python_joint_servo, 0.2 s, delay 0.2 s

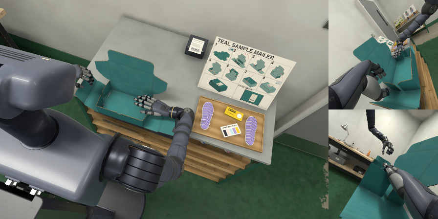R joints 15 17 -11 63 96 -87 -97, 436 -111 836, -11 63 -77, 7 78 62, 30, tips 56 104 75, 27 144 97, 4 153 102, -18 145 97, -40 124 84. L joints 13 73 -44 121 103 -21 -50, 407 188 985, 20 -34 -92, -45 80 -40, 34, tips 15 -23 124, 21 -72 125, 4 -72 126, -12 -72 122, -27 -75 109. Torso joints 816. Base. Camera -39 -268 1856, 46 7 -88, 32 -94 10
right.servo_j([0.258, 0.291, -0.189, 1.092, 1.667, -1.526, -1.688])
right.gripper.move(0.030)
right.move_thumb(0.056, 0.104, 0.075)
right.move_index(0.027, 0.144, 0.097)
right.move_middle(0.004, 0.153, 0.102)
right.move_ring(-0.018, 0.145, 0.097)
right.move_little(-0.040, 0.124, 0.084)
left.servo_j([0.233, 1.278, -0.764, 2.116, 1.796, -0.363, -0.871])
left.gripper.move(0.034)
left.move_thumb(0.015, -0.023, 0.124)
left.move_index(0.021, -0.072, 0.125)
left.move_middle(0.004, -0.072, 0.126)
left.move_ring(-0.012, -0.072, 0.122)
left.move_little(-0.027, -0.075, 0.109)
torso.move(0.816)
base.move(0.000, 0.000, 0.000)

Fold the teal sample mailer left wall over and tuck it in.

right.servo_j([0.266, 0.280, -0.197, 1.038, 1.658, -1.527, -1.708])
right.gripper.move(0.034)
right.move_thumb(0.062, 0.100, 0.077)
right.move_middle(0.004, 0.154, 0.102)
right.move_little(-0.041, 0.121, 0.087)
left.servo_j([0.037, 1.168, -0.419, 1.778, 2.335, -0.860, -1.561])
torso.move(0.815)
